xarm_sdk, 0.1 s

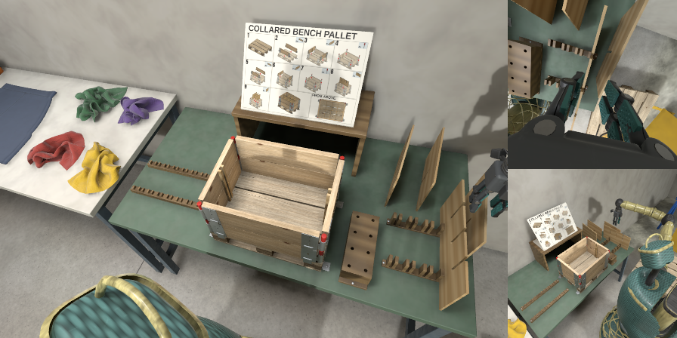R 740 -517 285, 0 0 -100, 8 -100 0, 39. Base. Camera 136 -205 1062, 51 33 -79, 41 -90 -11
arm.set_servo_cartesian([739.7, -517.0, 285.2, -179.9, 0.2, 4.7])
arm.set_gripper_position(294)
base.move(0.0, 0.0, 0.0)

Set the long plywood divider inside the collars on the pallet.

arm.set_servo_cartesian([739.2, -507.5, 251.0, -180.2, 0.0, 4.8])
arm.set_gripper_position(171)
base.move(0.1, 0.0, 0.0)
